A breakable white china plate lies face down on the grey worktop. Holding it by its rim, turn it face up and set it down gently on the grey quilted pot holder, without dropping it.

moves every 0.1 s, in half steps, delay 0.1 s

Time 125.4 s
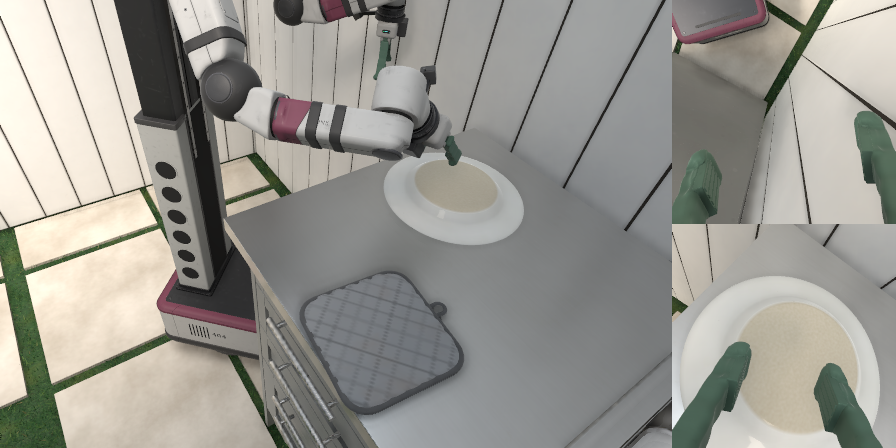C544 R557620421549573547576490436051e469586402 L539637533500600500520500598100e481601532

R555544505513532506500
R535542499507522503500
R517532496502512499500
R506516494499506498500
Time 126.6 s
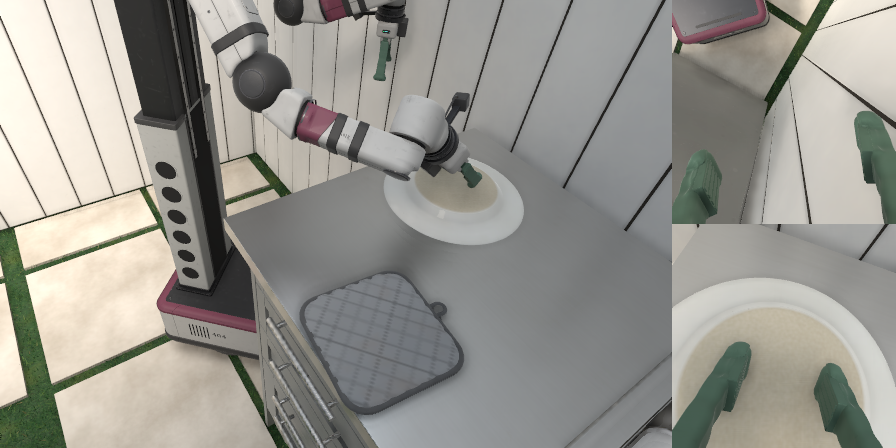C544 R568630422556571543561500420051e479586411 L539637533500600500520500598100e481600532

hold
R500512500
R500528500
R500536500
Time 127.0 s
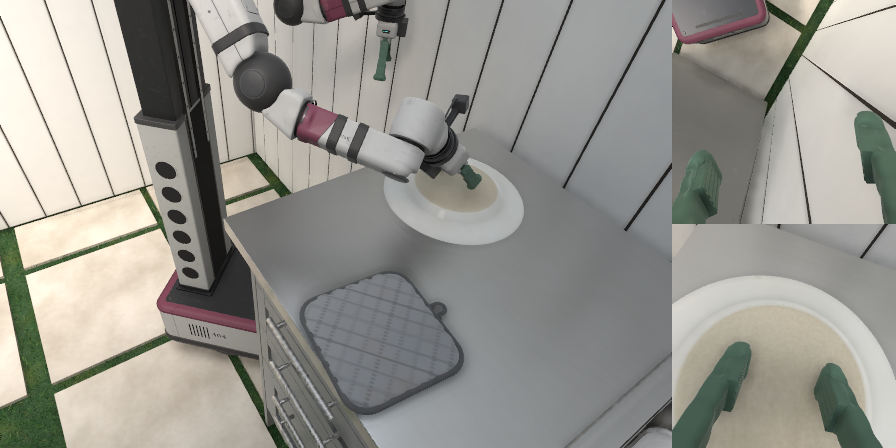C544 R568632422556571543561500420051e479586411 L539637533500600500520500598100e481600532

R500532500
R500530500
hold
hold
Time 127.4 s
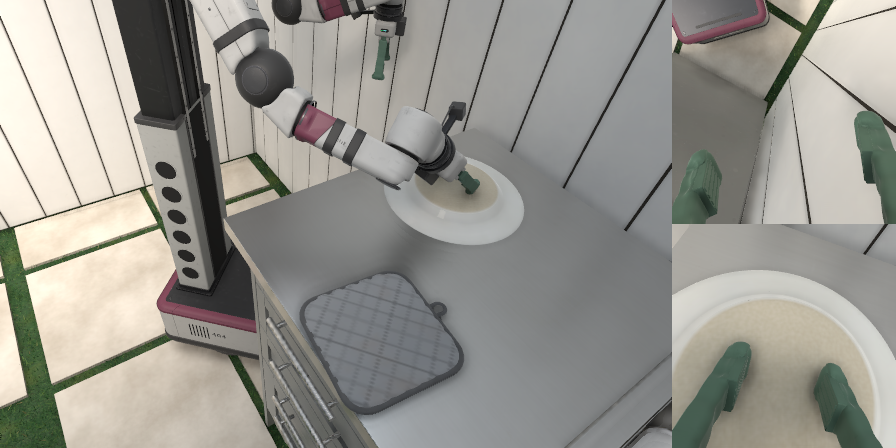C544 R568634422558569543561499420051e480586412 L538636534501600500520500598100e481600532

R499528498
R496528498
R489528498
R475528497
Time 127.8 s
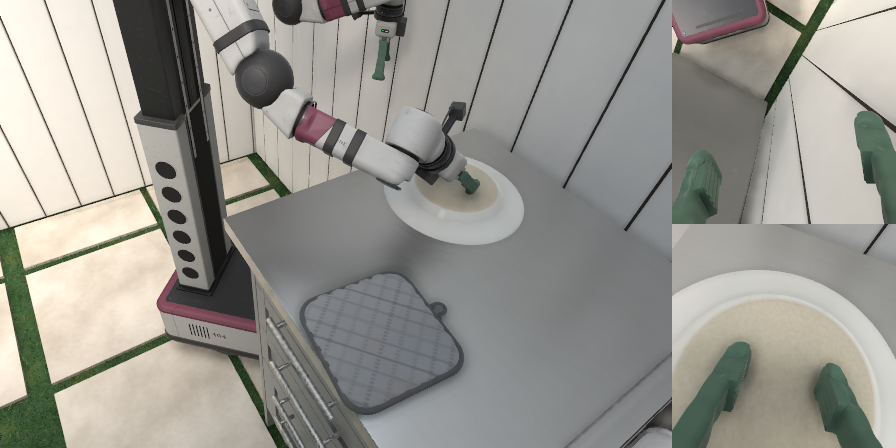C544 R568634422558569543560500420051e480586412 L538636534500600500520500598100e481600532

R456528495
R442528492
R434528490
R433526488
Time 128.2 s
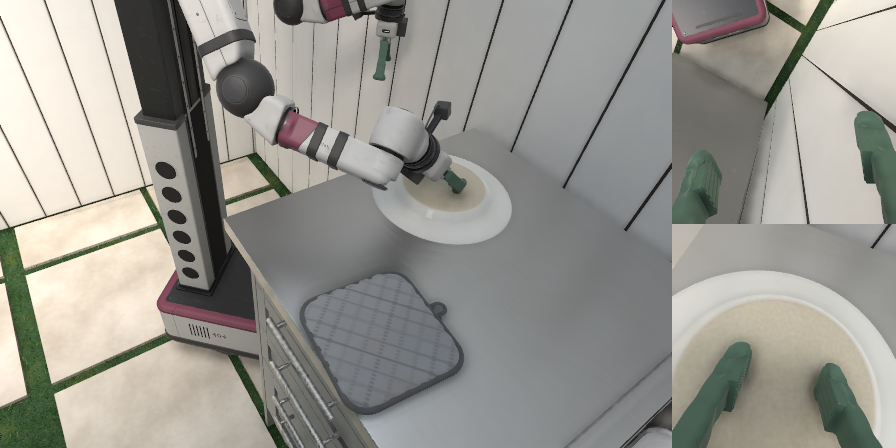C544 R560634422558569543560499420050e472589411 L539637534500600500520500598100e481600532

R436526489
R439526489
R439526489
R437526491
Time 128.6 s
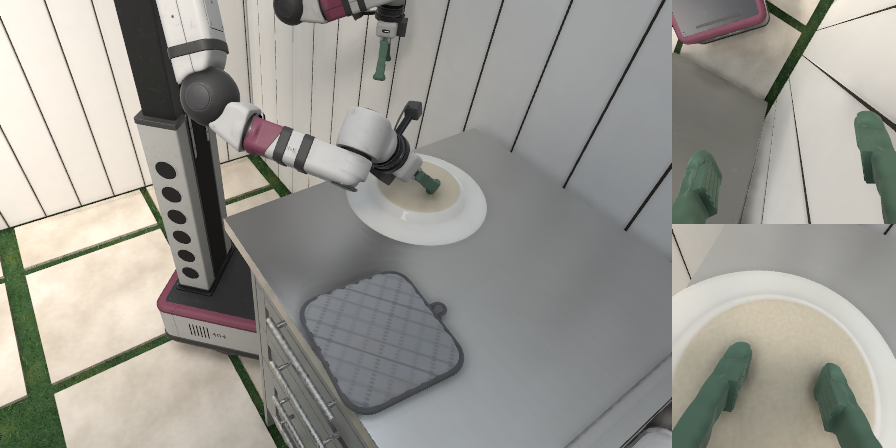C544 R548634421558569543560500420050e459592408 L539637534500600500520500598100e481600532

R437526491
R437524491
R437524491 L501502497
R439524490
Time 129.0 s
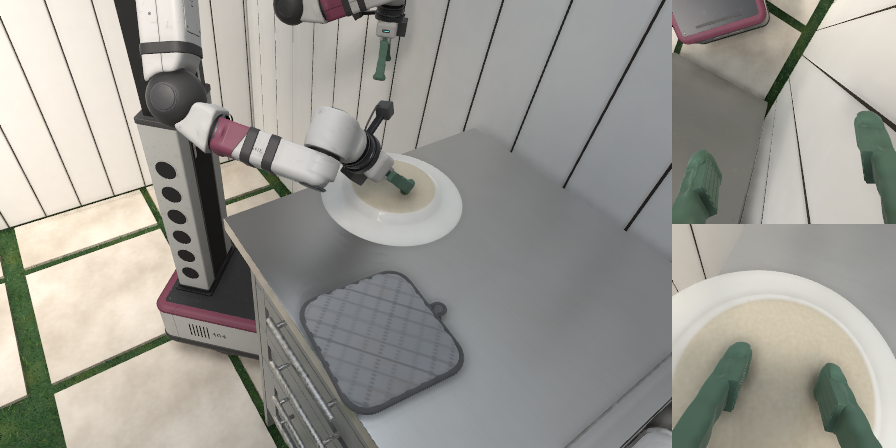C544 R536634420558569543560500420050e447593406 L539637534500600500520500598100e481600532

R439524490
R437524491
R437522491
R436522489
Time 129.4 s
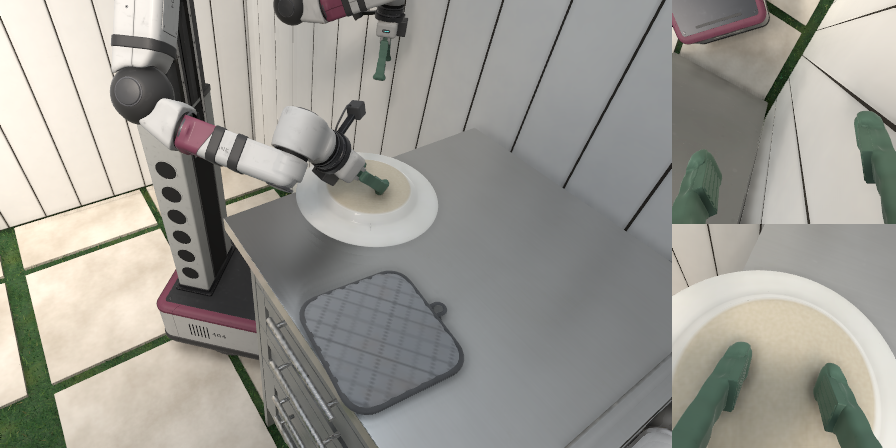C544 R524634418558569543560500420050e436591404 L539637534500600500520500598100e481600532

R436522489
R444522491
R460522493
R472522494
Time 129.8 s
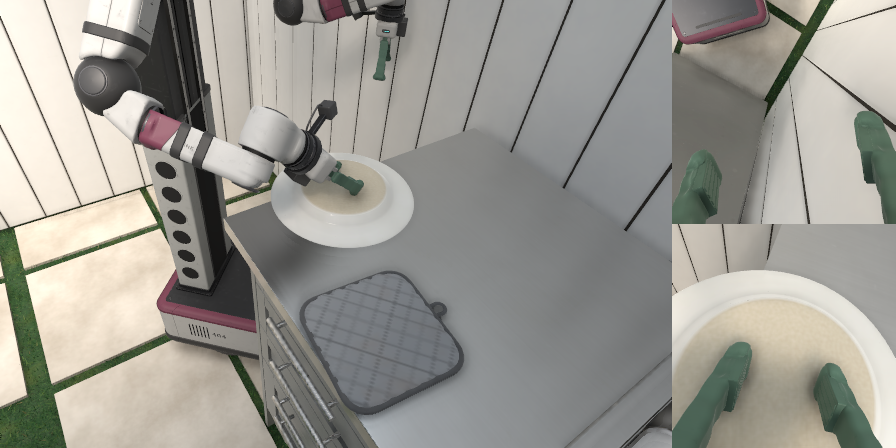C544 R513634417558569543560500420050e425588403 L539637534500600500520500598100e481601532

hold
hold
hold
R496502498
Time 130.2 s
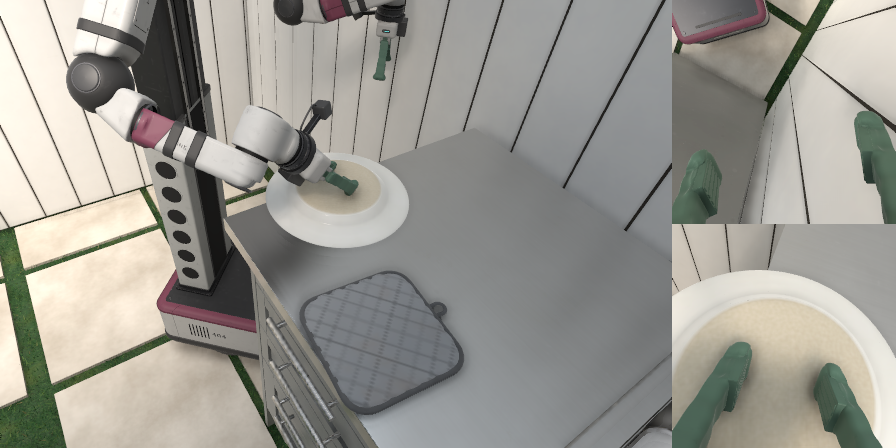C544 R512634417558569543560500420050e422587403 L539637534500600500520500598100e481600532

R498482501502500506500
R495466508517502504500
R484468512531504504480
R474476519543508503500
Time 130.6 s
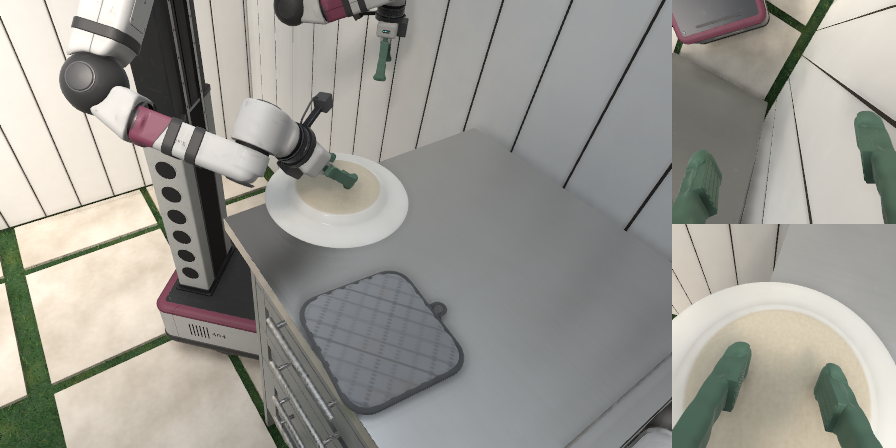C544 R511629418556567548559508420051e422585401 L539637533500600500520500598100e481601532

R470484519548510505500
R468490516551512505500
R466492514553512504500
R463492512552514503500
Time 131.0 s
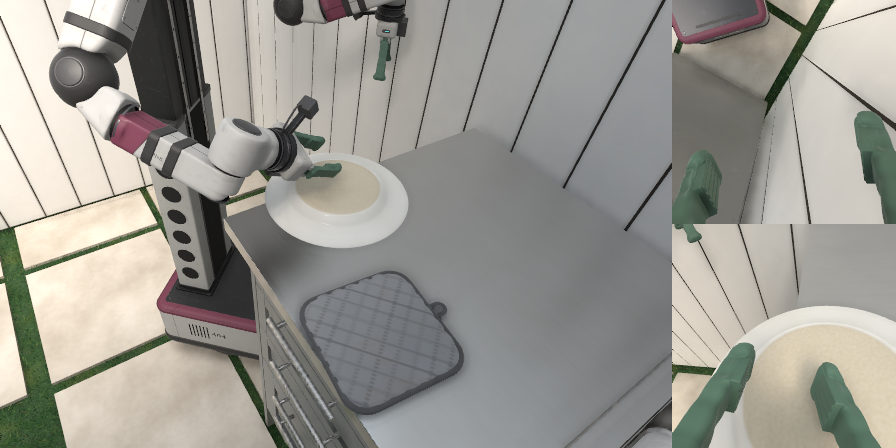C544 R504625421559548565551540424041e417585403 L539636534500600500520500598100e481601532

R460492512550516501500
R457494511549516499500
R455494508549518499500
R452496503548522497500
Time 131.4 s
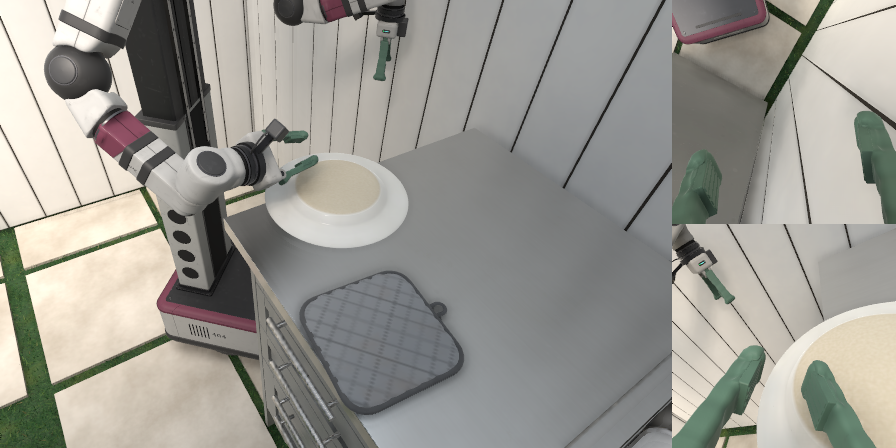C544 R495623424567521571543567440031e411587411 L539636533500600500520500598100e481601532

R450500499546524497500
R450506499544526498500
R448512500543530496500
R448518500538534497500
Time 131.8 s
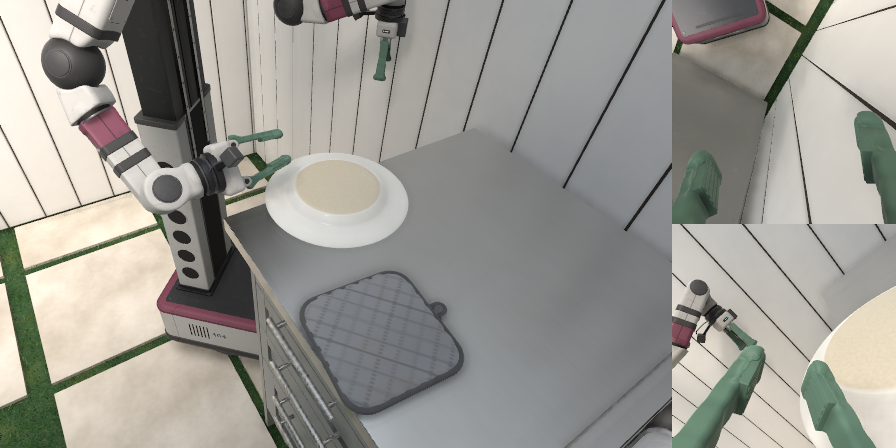C544 R483623423580496559534585460031e405589422 L539636533500600500520500598100e481601532

R448524500537538498500
R452528500535540499500
R461534502532540498500
R472544504531542499500
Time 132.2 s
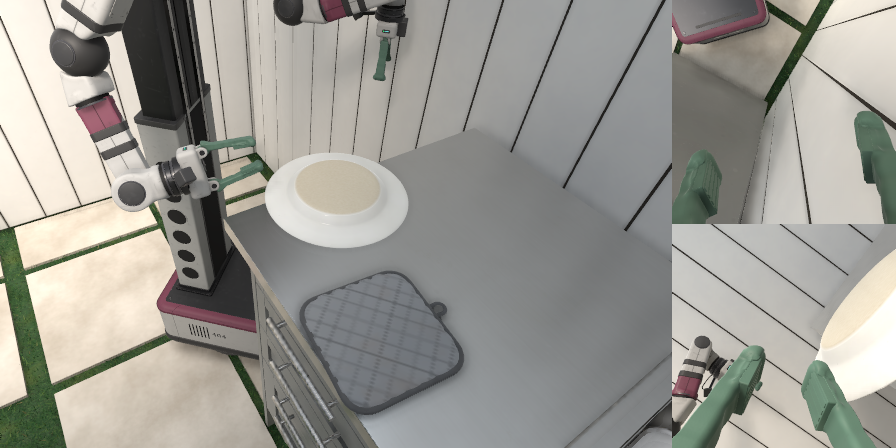C544 R472628423594482530526593476031e401590436 L539636533500600500520500598100e481600532

R485550503531542499500
R499552503528540499500
R510552505523536499500
R521544503520530501500
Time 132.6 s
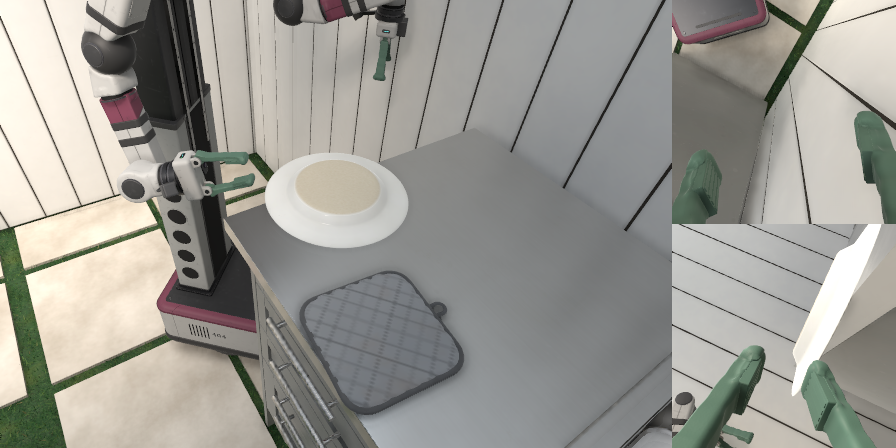C544 R469638424597477494522597490031e407595449 L539636533500600500520500598100e481600532

R526534500516524502500
R518520498
hold
R500504500500500500500
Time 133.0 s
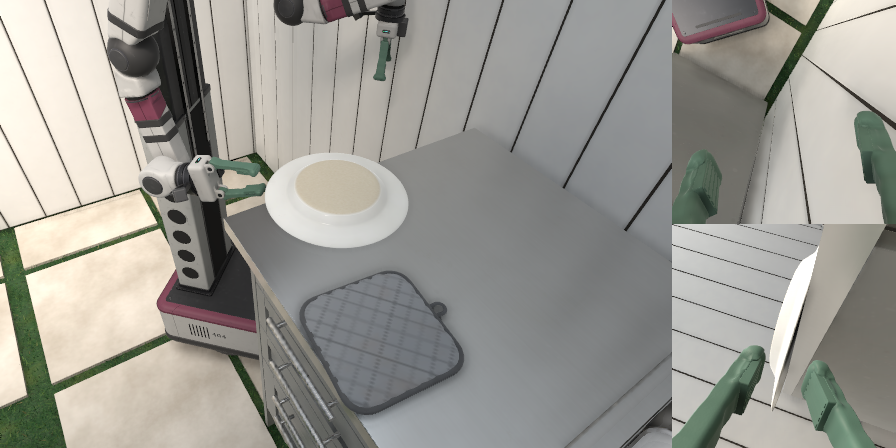C544 R473643424595479479520598495031e415598454 L539637534500600500520500598100e481601532

hold
hold
hold
hold
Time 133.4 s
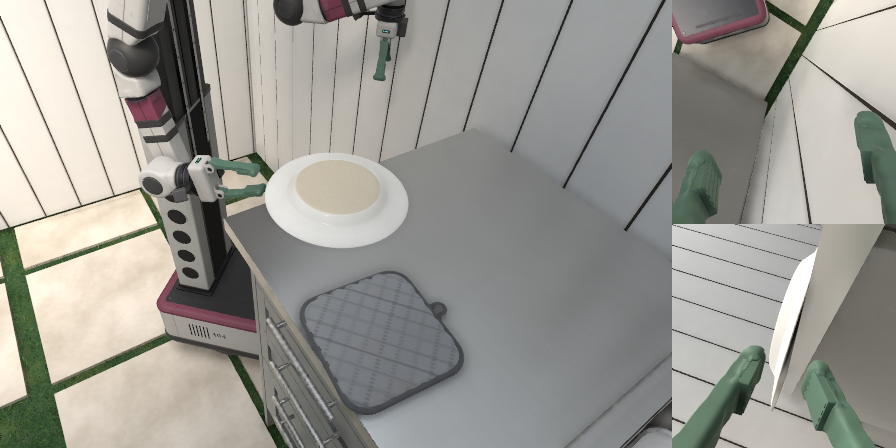C544 R473643424595479479521598495031e415598454 L539637533500600500520500598100e481601532

hold
L500502500
hold
hold
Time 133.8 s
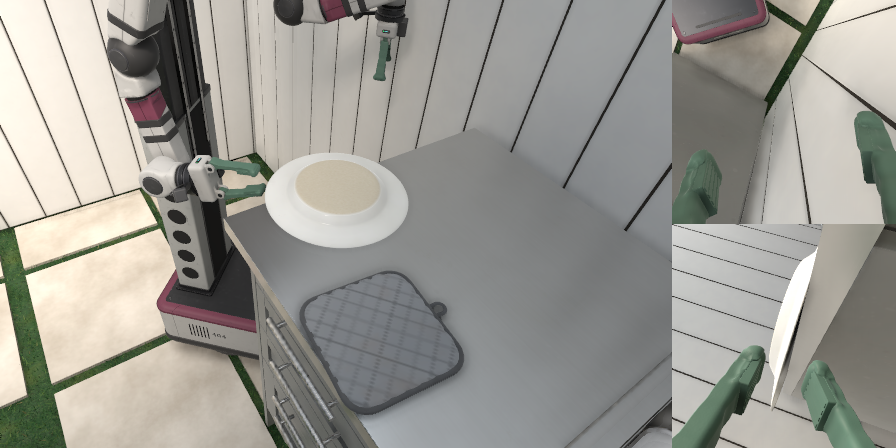C544 R473643424595479479520598495031e415598454 L539637533500600500520500598100e481601532

R514500496
R528498492500502500500
R537496491
R540496491
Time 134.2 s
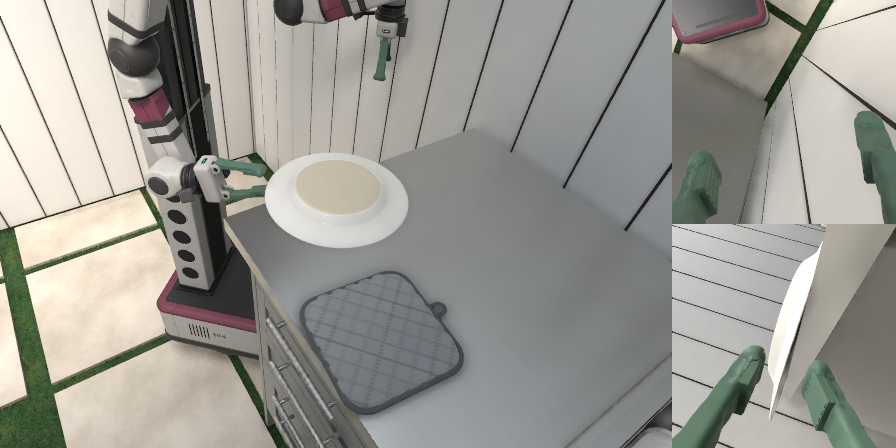C544 R477643423595479478520598495031e415598454 L539637534500600500520500598100e481601532

R537496491
R531496492501500502470
R520498494
R511500498
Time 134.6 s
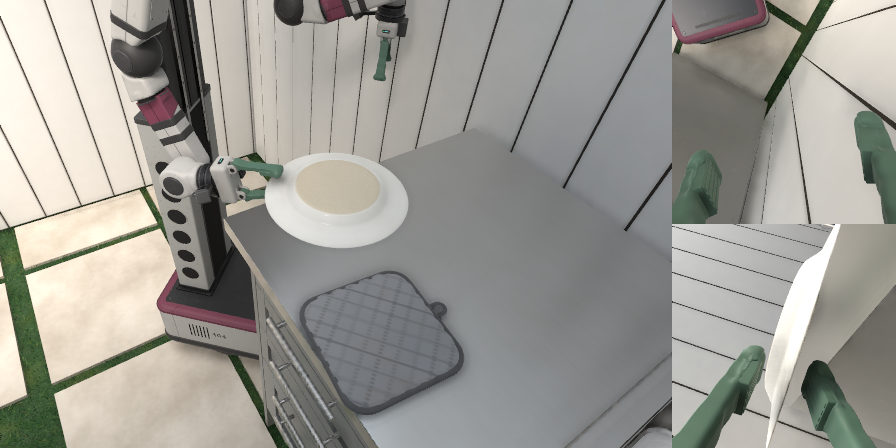C544 R485641421595480478520598496031e416598455 L539637533500600500520500598100e481601532

R506502498
hold
hold
hold
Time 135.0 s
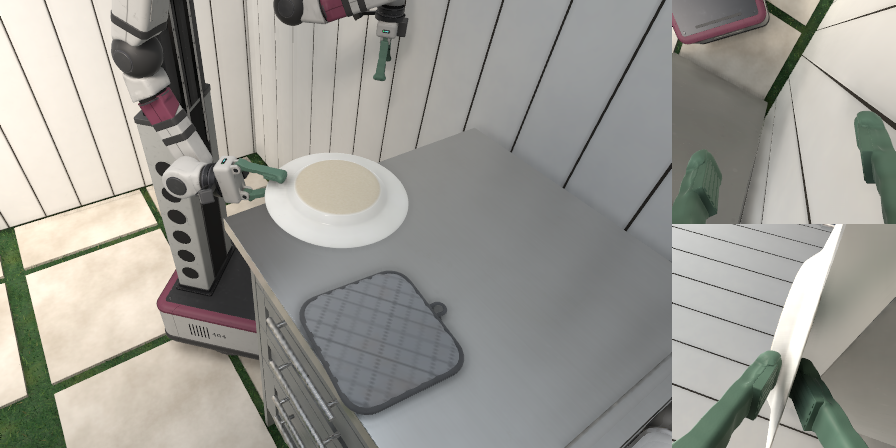C544 R486641421595480478520598496004e417599455 L539637534500600500520500598100e481601532

hold
hold
hold
R501502502
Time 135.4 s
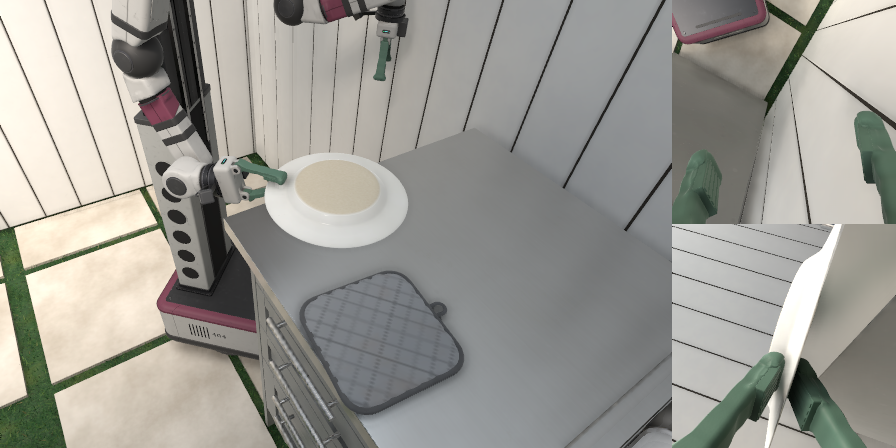C544 R486641421595480478520598496002e417599455 L539637533500600500520500598100e481601532

hold
hold
hold
hold
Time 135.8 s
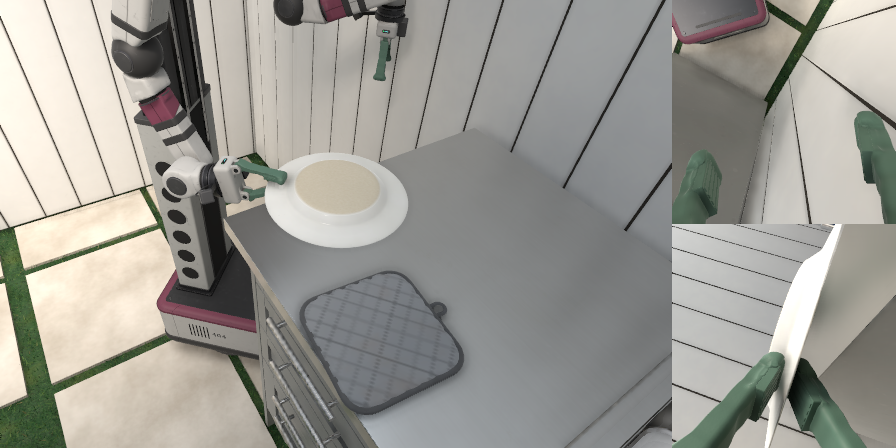C544 R486641421595480478520598495002e417599455 L539637533500600500520500598100e481601532

R500500500
hold
R501500502
hold
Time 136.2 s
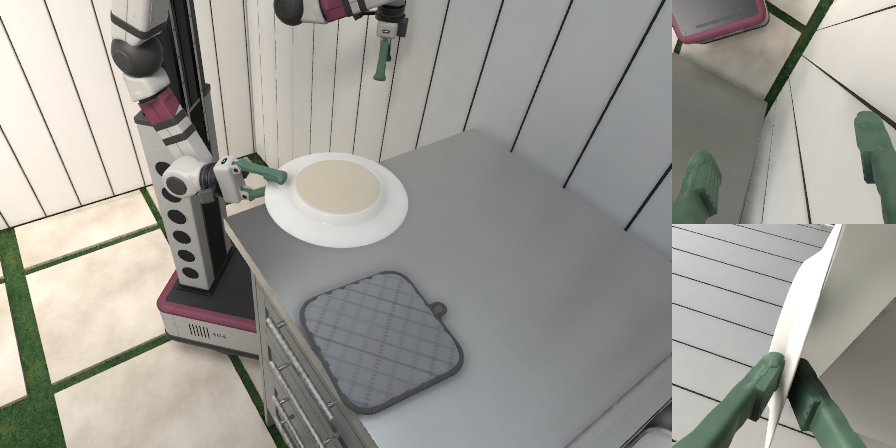C544 R486641421595480478520598495002e417598455 L539637533500600500520500598100e481601532

hold
R500502500
R500500500499498498500
R500490500497498492500
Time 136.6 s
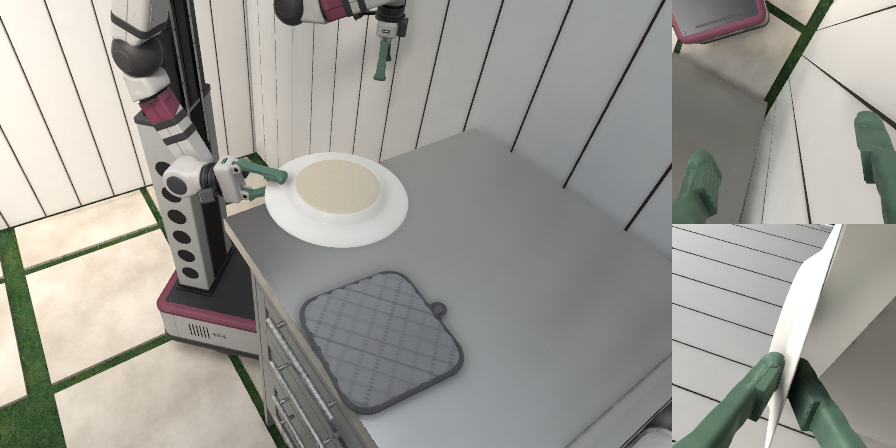C544 R486641421595480478520598495002e417598455 L539637533500600500520500598100e481601532

R503478501496500483500
R504466500494500475500
R502456496493498471500
R479454478497494476500
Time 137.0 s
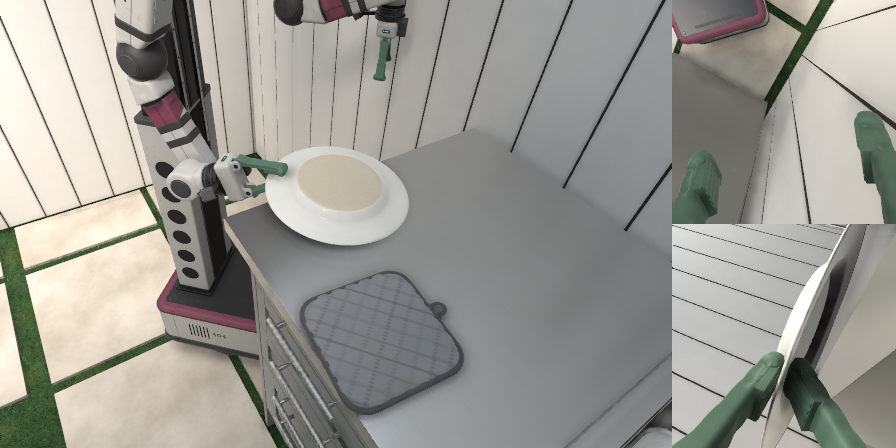C544 R487635421592466479533594492003e419599454 L539637533500600500520500598100e481601532

R451456458498488482500
R433460443499486491500
R431462433501486494500
R438466426503484501500
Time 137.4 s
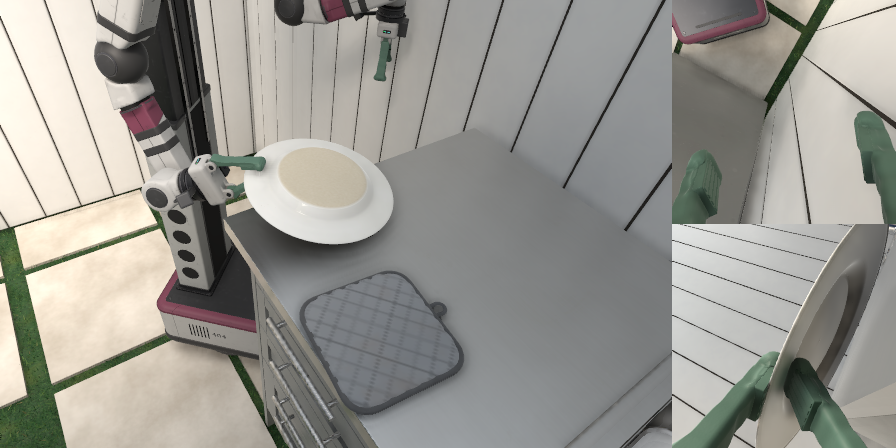C544 R476626411591460488540591495004e412597446 L539637533500600500520500598100e481601532

R449468421502484503500
R462468415504484507500
R472468409505486508500
R482468405505488511500
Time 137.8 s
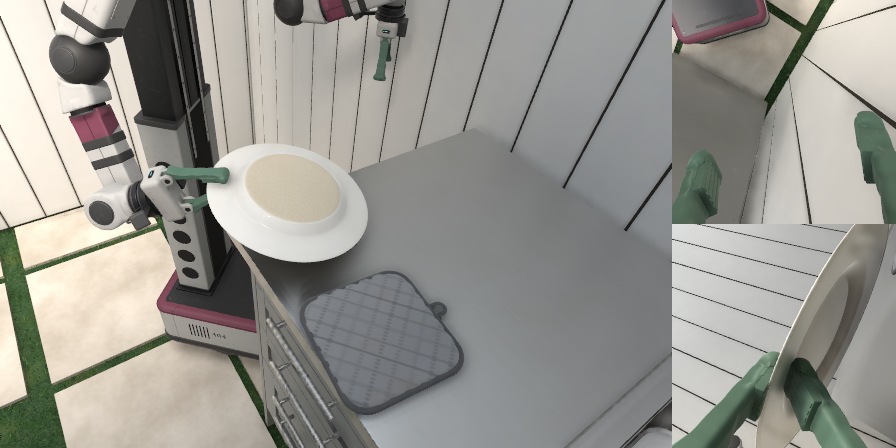C544 R466619392594467500533594503004e403591431 L539637533500600500520500598100e481601532

R487468406505490511500
R493464407506492513500
R499460406505492516500
R504458407504494517500
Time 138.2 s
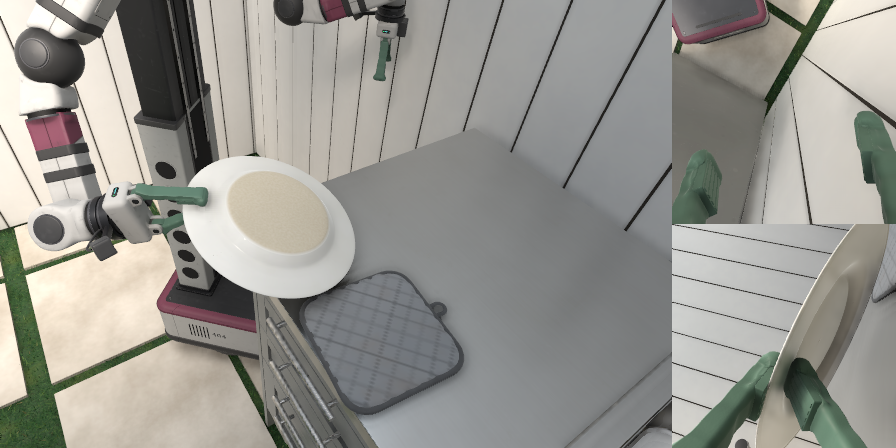C544 R463611371598480507519598510004e402583414 L539637533500600500520500598100e481601532

R507454407505498518500
R511452410506500520500
R512450411504502521500
R516448414503504524500
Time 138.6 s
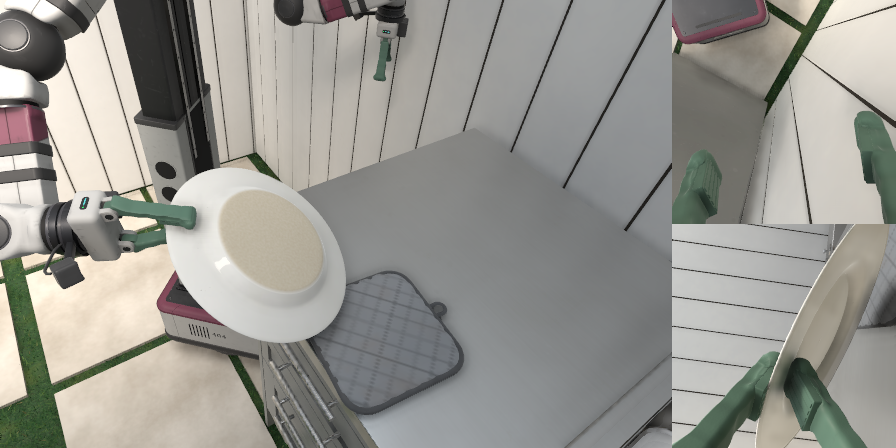C544 R465602351599499510500599514004e404572399 L539637533500600500520500598100e481601532

R517446415506506527500
R520446416503510531500
R522448417503514534500
R520460420503518538500
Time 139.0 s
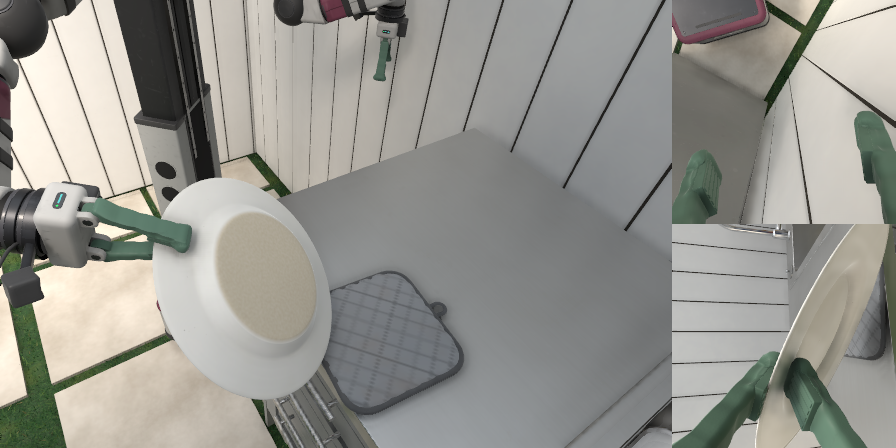C544 R469590331597525506474595517004e409558387 L539637533500600500520500598100e481601532

R516470425500520540500
R513482432498522542500
R510492441500526540500
R510502453502528539500
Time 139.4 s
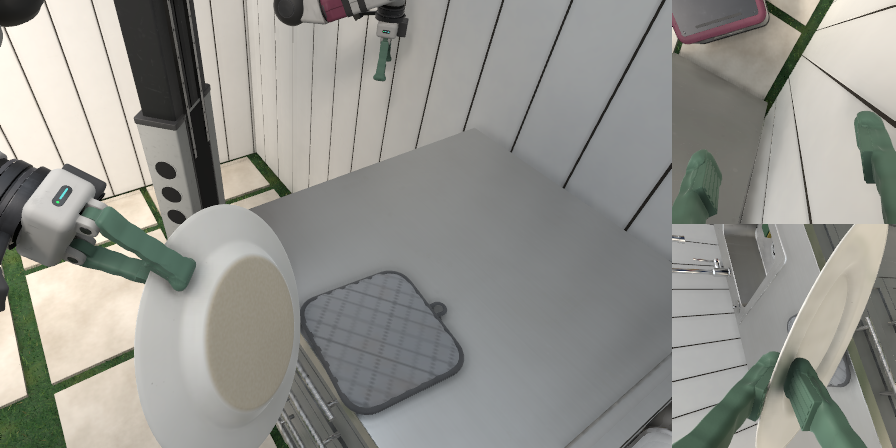C544 R473585315582557492446581524004e416545379 L539637533500600500520500598100e481601532

R509510466505528537500
R504514476508532535500
R499516484510534534500
R493514497515536531500
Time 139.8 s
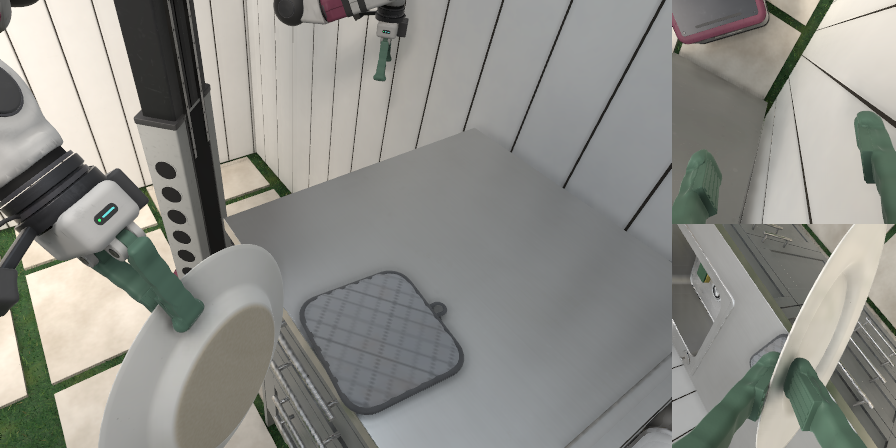C544 R474589308556580478432560542004e422539376 L539637533500600500520500598100e481601532

R488508508518538529500
R485502514521540525500
R482496521521542522500
R482490528522542519500
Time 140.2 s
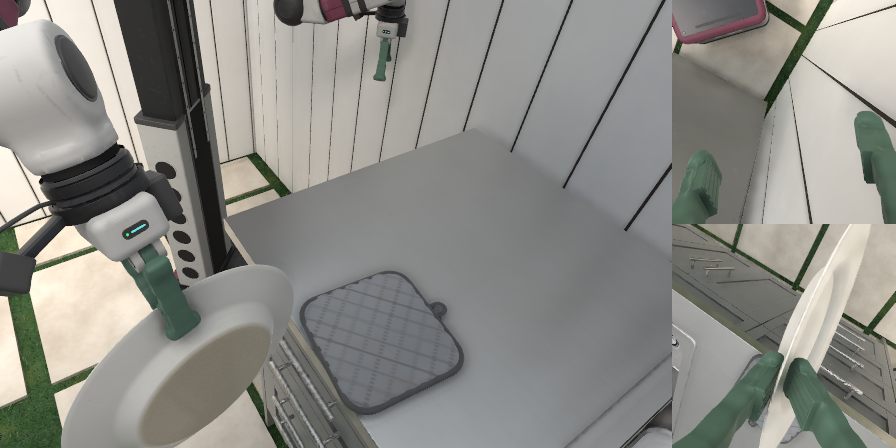C544 R472591309531593478438537569003e428535374 L539637533500600500520500598100e481601532

R483486532522542516500
R485482536523544514500
R490480540524544511500
R494478539523538509500
